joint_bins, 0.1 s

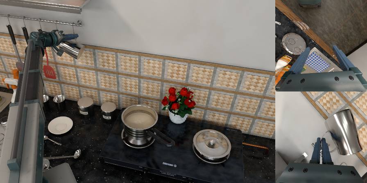R joints 16 162 174 -67 -51 28, 857 -577 1371, 40 -86 -30, 52 49 -70, 5. L joints 5 140 161 0 -90 0, 752 229 1205, 0 0 -100, -8 100 0, 80. Torso joints 955. Camera -390 -239 2014, 67 -39 -63, -50 -87 0

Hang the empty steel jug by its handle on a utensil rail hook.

129 131 131 128 129 128 1 128 128 128 128 128 128 255 128
